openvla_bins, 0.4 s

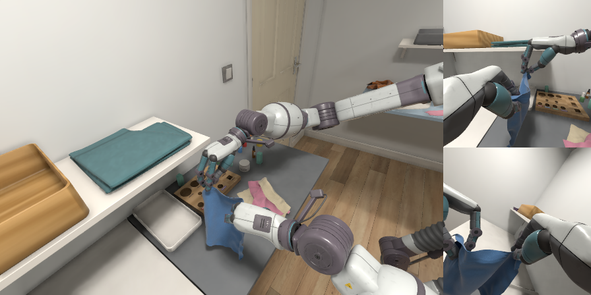R -42 114 642, -35 92 19, -68 -11 -73, 0, tips 20 50 153, 30 61 155, 6 59 154. L 61 202 605, -15 31 94, 96 26 6, 0, tips 21 -53 151, 30 -69 154, 6 -65 152. Base. Camera 755, -9 -82 -57

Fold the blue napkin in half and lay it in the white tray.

119 135 133 121 129 141 0 128 128 128 128 128 128 128 128 128 123 130 126 102 94 127 0 128 128 128 128 128 128 128 128 128 128 128 128
